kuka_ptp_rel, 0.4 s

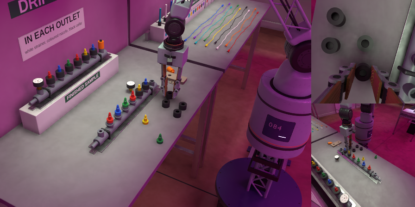R joints 69 34 133 0 13 -75, 225 -513 40, 0 0 -100, 11 -99 0, 35. Torso joints 132. Base. Camera 1437 -3 919, -73 -35 -59, -46 89 4

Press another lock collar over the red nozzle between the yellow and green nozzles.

PTP_REL {A1 -2.74, A2 -4.20, A3 -5.91, A4 0.00, A5 10.09, A6 2.78}
GRIP(27.0)
